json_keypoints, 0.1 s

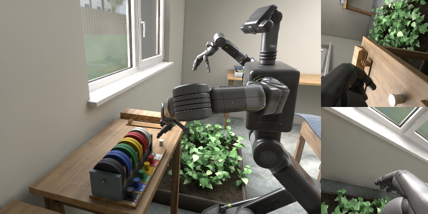R 330 -470 305, 0 0 -100, 91 -42 0, 96, tips 15 -12 123, 21 106 124, 4 106 125, -13 107 122, -28 104 102. L 443 78 68, 54 -15 -83, 26 96 0, 31, tips 15 -15 125, 15 -79 126, 6 -43 74, -10 -40 66, -22 -39 60. Base. Camera 191 988 534, 26 -91 -33, -96 -28 1
{"right": {"points": [330.1, -470.3, 424.5, 277.0, -445.9, 304.8, 382.3, -494.4, 304.3], "thumb": [14.9, -12.0, 123.1], "index": [21.1, 105.6, 124.2], "middle": [4.0, 106.3, 125.3], "ring": [-12.5, 106.7, 121.6], "little": [-28.1, 104.4, 102.2]}, "left": {"points": [378.2, 96.0, 167.6, 449.5, 102.7, 68.1, 436.1, 53.6, 68.1], "thumb": [15.2, -15.1, 124.7], "index": [15.0, -78.6, 125.6], "middle": [6.3, -43.4, 74.4], "ring": [-10.2, -40.3, 65.7], "little": [-21.6, -38.9, 59.6]}, "base": [0.0, 0.0, 0.000]}

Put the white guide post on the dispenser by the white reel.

{"right": {"points": [330.3, -470.4, 424.7, 277.2, -445.9, 304.9, 382.5, -494.5, 304.4]}, "left": {"points": [380.0, 95.9, 149.1, 450.4, 99.2, 49.5, 438.8, 56.8, 49.6], "thumb": [15.2, -19.1, 124.7], "index": [15.0, -72.6, 125.7], "middle": [6.3, -43.5, 73.8], "ring": [-10.3, -40.3, 65.7], "little": [-21.0, -39.5, 59.4]}, "base": [0.2, 0.0, 0.000]}
